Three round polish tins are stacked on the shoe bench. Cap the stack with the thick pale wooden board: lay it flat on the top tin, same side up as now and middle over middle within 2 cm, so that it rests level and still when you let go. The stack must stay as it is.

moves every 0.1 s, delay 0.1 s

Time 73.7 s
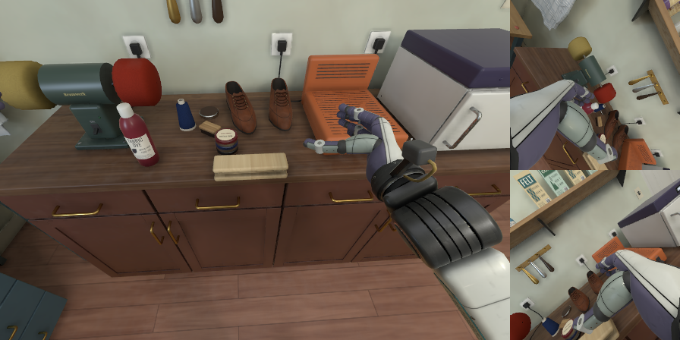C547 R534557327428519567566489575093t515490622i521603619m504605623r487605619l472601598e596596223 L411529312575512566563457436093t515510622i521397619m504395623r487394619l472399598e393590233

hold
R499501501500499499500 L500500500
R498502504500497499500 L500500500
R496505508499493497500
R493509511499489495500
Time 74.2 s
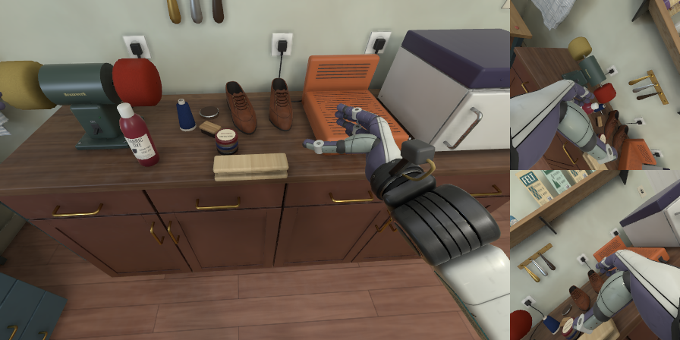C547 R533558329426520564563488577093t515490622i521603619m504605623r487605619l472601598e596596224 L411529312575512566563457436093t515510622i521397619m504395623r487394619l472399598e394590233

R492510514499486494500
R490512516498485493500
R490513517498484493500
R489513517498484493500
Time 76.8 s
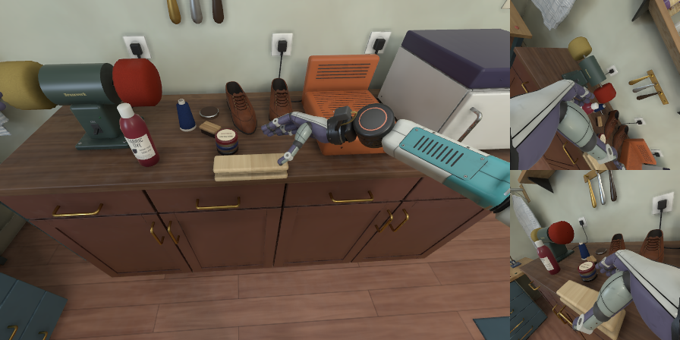C547 R512585349421557479468490594093t515490622i521603619m504605623r487605619l472602598e601557267 L411529312575512566563457436093t515510622i521397619m504395623r487394619l472399598e394590233

R483513501502501495500t500503500i500498501m500497500
R480517501502501493500t500505501i500498501r500495500l500497502
R479520500502500493500t500514502i500494502m500495501
R482521500502500494500t500501499i500501500m500497500r500498500l500501500
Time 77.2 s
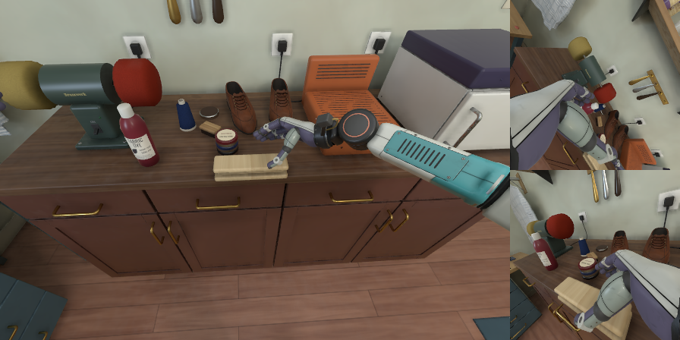C547 R505591350425563481468491594091t515495623i521601620m504603623r488602620l472599600e598556271 L411529312575512566563457436093t515510622i521397619m504395623r487394619l472399598e394590233

R486520499502501496500t500499499i500499501m500496500r500497500l500499500
R490518499t500498499i500497501m500495500r500496500l500496502e493503504
R494514499t500504499i500492502m500493500r500493500l501493503e494505502
R497509500t500508500i500490502m500491500r500491500e496505501
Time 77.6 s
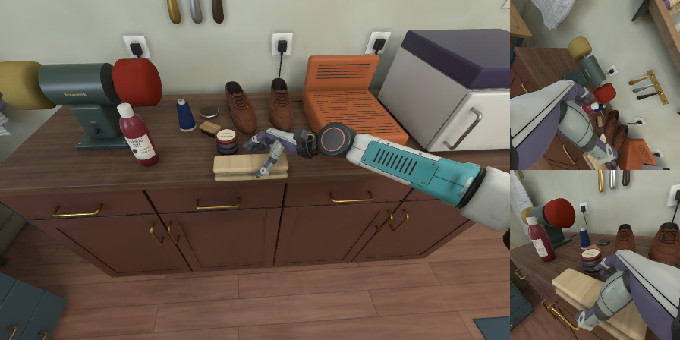C547 R499600350429568483468490594084t515499622i521598621m504598623r488597620l472597601e593557274 L411529312575512566563457436093t515510622i521397619m504395623r487394619l472399598e394590233

Rt500510500i500489502m500490500r500490500l500495502e498503500
R500501499t500510500i500489501m500489500r500489500l500494502
Rt500508500i500489500m500489500r500489500
Rt500501500i500501500m500500499r500497500l500494502
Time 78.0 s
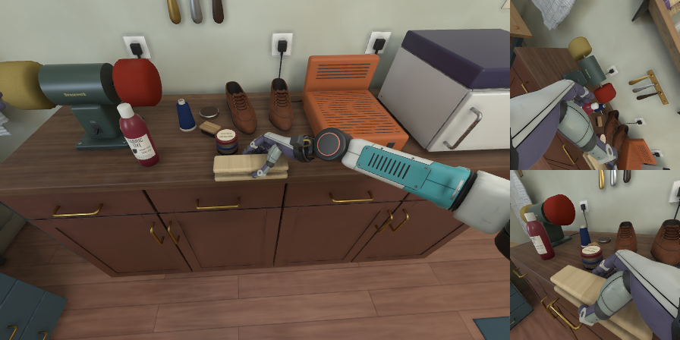C547 R498602350429568483468490594062t515509622i521585623m504586623r488585620l472590604e592559274 L411529312575512566563457436093t515510622i521397619m504395623r487394619l472399598e394590233

Rt501510499i499494500m500500499
Rt501522497i499487501m500497499
Rt502526495i499484500m500494499
Rt502526495i500482500m500491499
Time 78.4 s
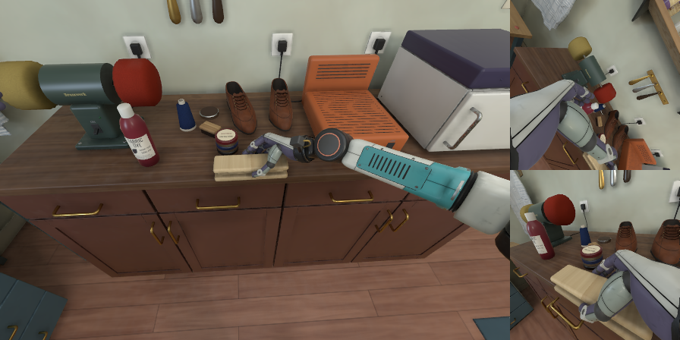C547 R498602350429568483468490594057t515512622i521586623m504582622r488582620l472584606e593559274 L411529312575512566563457436093t515510622i521397619m504395623r487394619l472399598e394590233

Rt502528493i500478498m500490498r500496500l500496501
Ri500477498m500491499r500494500l500494501
R499498500
R499493500r500496499
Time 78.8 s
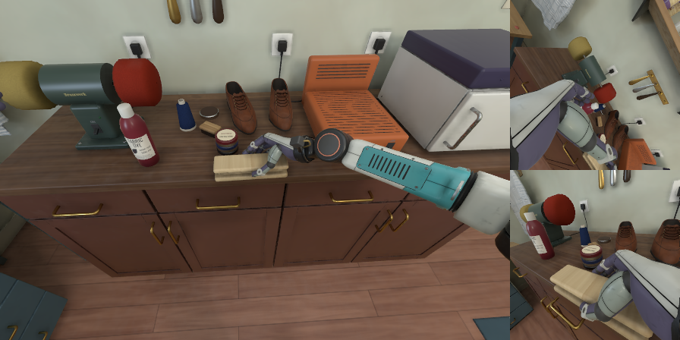C547 R498603350429568483468490594055t515513622i521585623m504580622r488580620l472580607e593559274 L411529312575512566563457436093t515510622i521397619m504395623r487394619l472399598e394590233

R500487499
R500475500
R500466501t504529493e507476505
R497459505
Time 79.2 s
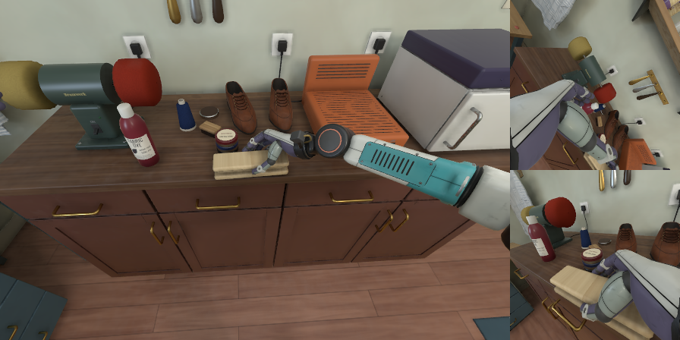C547 R498598350429568483468491594055t513512622i521584623m503579623r487580619l472578607e594556274 L411529312575512566563457436093t515510622i521397619m504395623r487394619l472399598e394590233

R492460511
R484469520
R478482527t505530492i499479498
R475492531
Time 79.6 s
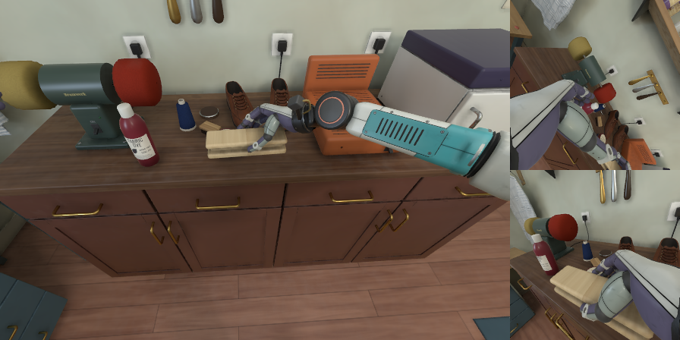C547 R494582355429568483468491594055t513512623i521584623m503579623r487580619l472578607e591546279 L411529312575512566563457436093t515510622i521397619m504395623r487394619l472399598e393590233

R475497531
R478502528 L500499499
R482504523e464503512
R488505515e475503507
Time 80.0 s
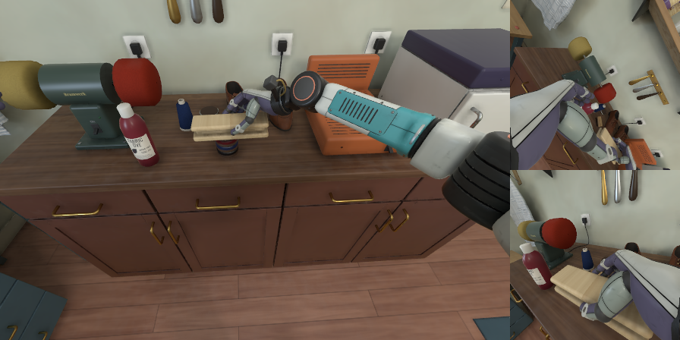C547 R484581368429568482468491594055t514513623i521585623m503579623r487580619l472578607e574549287 L411529312575512566563457436093t515510622i521397619m504395623r487394619l472399598e394589233

R494505508e485503504
R498503503e494502501
R500499501e498499501
Re501499500
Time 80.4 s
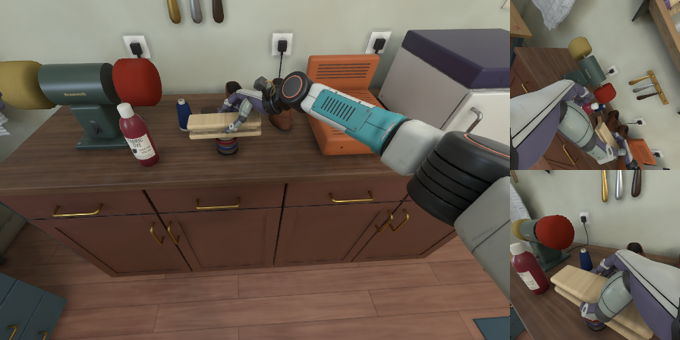C547 R480584372429568482468491594055t514513623i521585623m503579623r487580619l472578607e566550289 L411529312575512566563457436093t515510622i521397619m504395623r487394619l472399598e393590233

hold
hold
R501500499
R501502499499500501500
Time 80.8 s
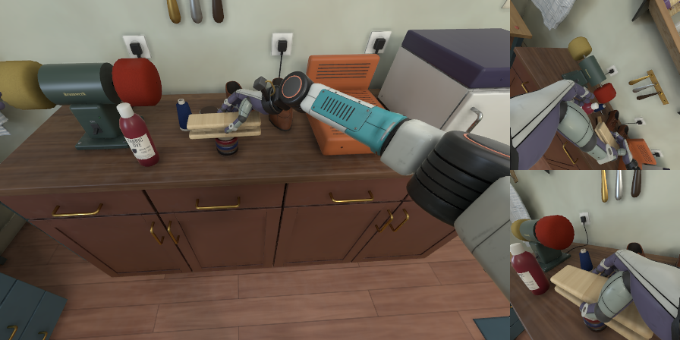C547 R480584372429568483468491594055t514513623i521585623m503579623r487580619l472578607e566550289 L411529312575512566563457436093t515510622i521397619m504395623r487394619l472399598e393589233

R501503499
R501503499
R501502499
R501501500
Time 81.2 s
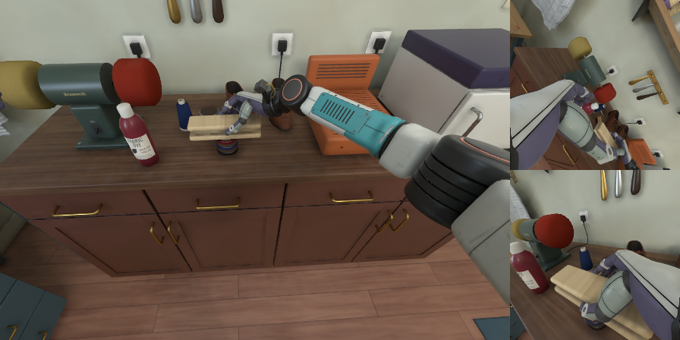C547 R480586372428567482468491594055t514513623i521585623m503579623r487580619l472578607e566551289 L411529312575512566563457436093t515510622i521397619m504395623r487394619l472399598e393589233

hold
R500499499
hold
hold
hold
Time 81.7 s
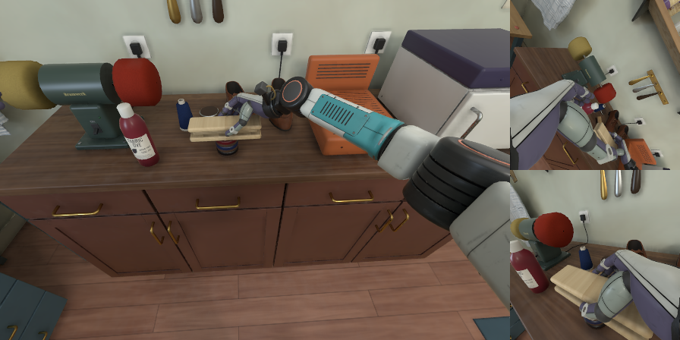C547 R480587372428567482468491594054t515513623i521585623m503579623r487580619l472578607e565552288 L411529312575512566563457436093t515510622i521397619m504395623r487394619l472399598e393589233

hold
hold
R501498499
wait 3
R500499499t502515498i499489500m501496499r500498500
Rt501500500i500501500m500501500r500501500
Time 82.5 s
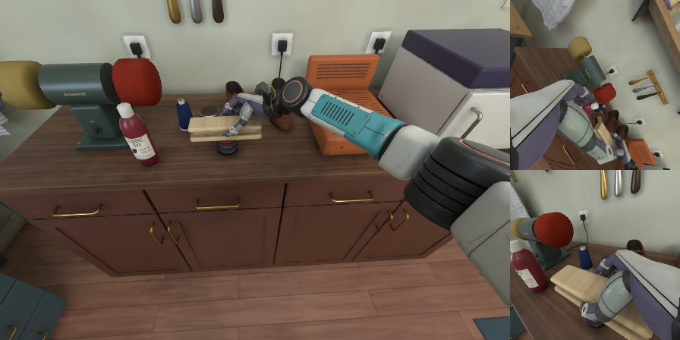C547 R480587372428567482468491594054t515513623i521585623m503579623r487580619l472578607e566552288 L411529312575512566563457436093t515510622i521397619m504395623r487394619l472399598e393589233

Rt500499500l500501500
Rr500501500
Rt500500499i501500500m500501500r500501500l500502500
Rt500499500i500501500r500502500l500502500
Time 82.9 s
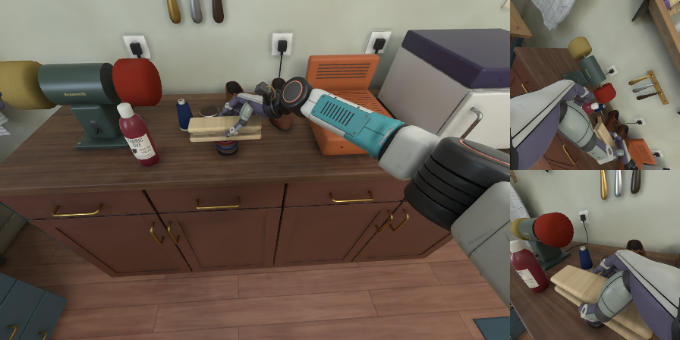C547 R480587372428567482468491594059t515510623i521587623m503581623r487581619l472579607e566552288 L411529312575512566563457436093t515510622i521397619m504395623r487394619l472399598e393589233

Rt500495500i500504500m500505500r500505500l500505499
Rt500492499i500508499m501510500r500509500l501508498
Rt500492499i500507499m501512500r500510500l500511497
Ri500503499m501507500l500510497
Rt500499500i500499500r500504500
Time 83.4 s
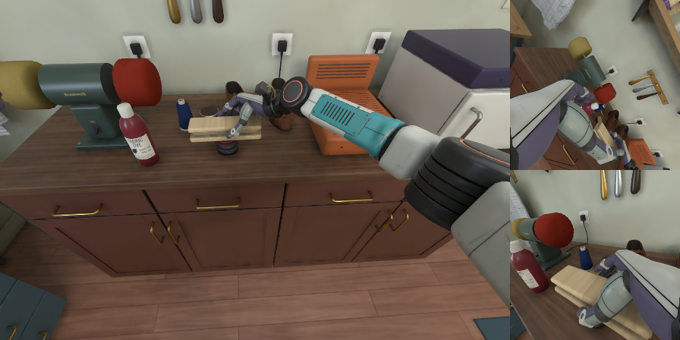C547 R480586372428567482468491594074t515503622i521594622m504591623r487590619l472587605e566552288 L411529312575512566563457436093t515510622i521397619m504395623r487394619l472399598e393590233

hold
R500497500t500495500i500504499m500505500r500506500l500505498
R500493500t500491500i500507498m500508500l500506497
R502486500t500489500i500509497m500511500r500508501l500507496
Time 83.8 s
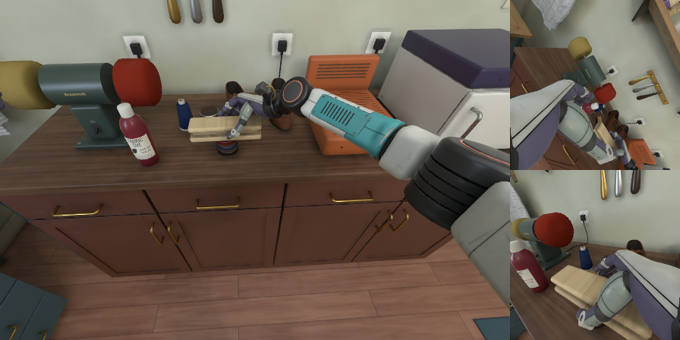C547 R480586372428567482468491594078t515501622i521594622m504594623r487595619l472594602e566552289 L411529312575512566563457436093t515510622i521397619m504395623r487394619l472399598e393590233

R505479500i500506498
R510473500499500502500
R516472500499500504500r500504499e514490499
R521474501499500505500e516492497
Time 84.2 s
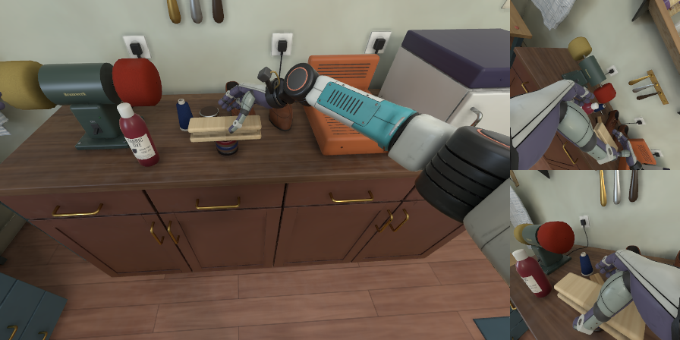C547 R483578372428567482468491594093t515490622i521603619m504605623r487602620l472601599e569548289 L411529312575512566563457436093t515510622i521397619m504395623r487394619l472399598e394590233

R523477501499499505500e515496496
R521483501499499505500e512499496
R516488501499500503500e509500496
R510493500499500502500e505500498
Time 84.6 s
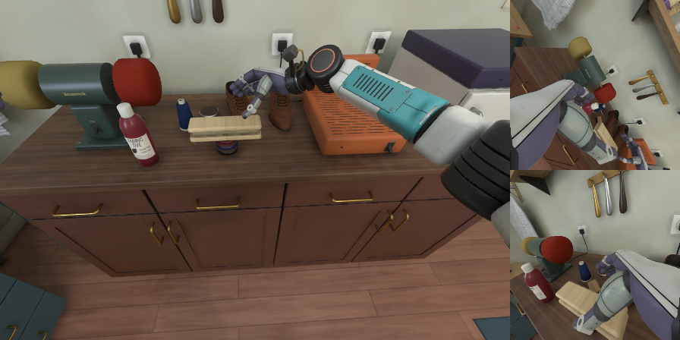C547 R492568373423561480468490594093t515490622i521603619m504605623r487606619l472601599e575545287 L411529312575512565563457436093t515510622i521397619m504395623r487394619l472399598e393589233

R504498500500500501500
hold
hold
hold
